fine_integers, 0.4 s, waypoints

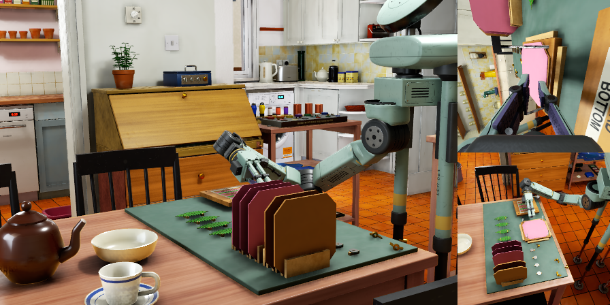R 615 57 825, -34 84 -43, 17 -40 -90, 16. Base. Camera 946 1600 1199, -14 -98 -16, -99 15 -2
61467,5746,82460,-19865,-3918,2397,1556,0,0,0

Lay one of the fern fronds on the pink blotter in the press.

64906,10648,86960,-22376,-4440,2008,2619,6,3,2
